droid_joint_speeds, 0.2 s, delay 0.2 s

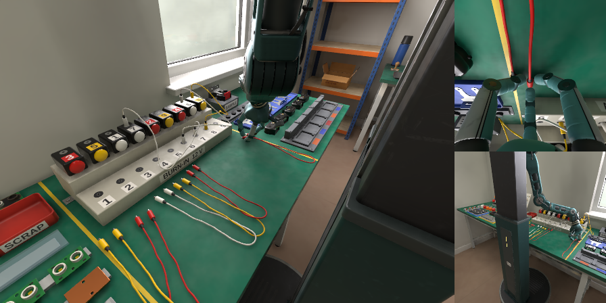R joints 53 5 71 -29 -53 -98, 301 -311 21, 28 1 -96, 44 89 14, 19, tips 0 -18 153, 15 9 153, -16 9 152. Torso joints 830. Base. Camera -50 304 442, 48 -66 -58, -80 -60 2

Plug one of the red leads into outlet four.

[-0.03, 0.03, -0.04, 0.01, 0.00, 0.03, 0.91, 0.000, 0.019, 0.000, -0.018, -0.010, 0.000, 0.000, 0.000, 0.000, 0.000, 0.000, 0.000, 0.00]
